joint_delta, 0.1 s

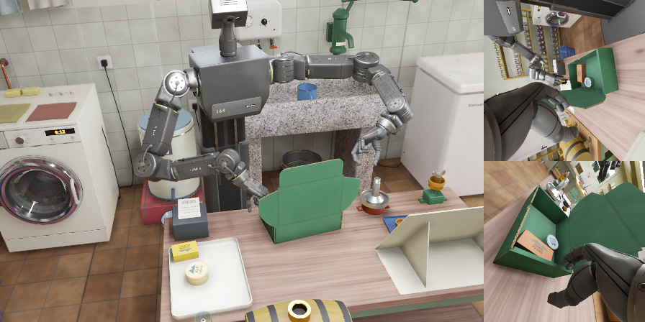R joints 28 32 -52 118 31 -65 -2, 451 -38 102, 23 -7 -97, 50 86 6, 52, tips 13 7 105, 20 71 105, 5 71 106, -8 34 53, -18 33 47. L joints 95 71 -105 87 145 -63 -147, 530 311 254, 63 -36 -69, 58 81 10, 35, tips 13 -15 104, 20 -63 105, 5 -63 105, -8 -34 56, -17 -33 50. Torso joints 782. Base. Camera 1541 -433 1004, -81 26 -52, 32 95 -4

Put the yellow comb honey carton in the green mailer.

R433566562526441524584501t500500500i500500500m500500500r500500501l501500503 L500500500500500500500501t500500500i500500500m500500500r500500500l500500500 B500500500
